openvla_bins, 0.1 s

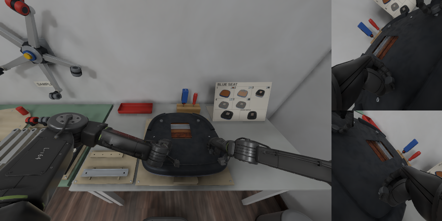R 236 208 570, -2 72 69, -31 -66 68, 13, tips 13 26 104, 19 52 105, 4 52 105, -8 35 48, -18 35 43. L 9 218 578, 0 72 70, -31 66 -68, 15, tips 12 -25 104, 19 -52 105, 5 -53 105, -9 -36 47, -18 -35 43. Base. Head 0 42. Camera 1439, 0 -74 -67

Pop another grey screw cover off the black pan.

128 128 128 128 128 128 0 128 128 128 128 128 128 128 128 128 128 128 128 128 128 128 128 128 128 128 128 128 0 128 128 128 128 128 128 128 128 128 128 128 128 128 128 128 128 128 128 128 128
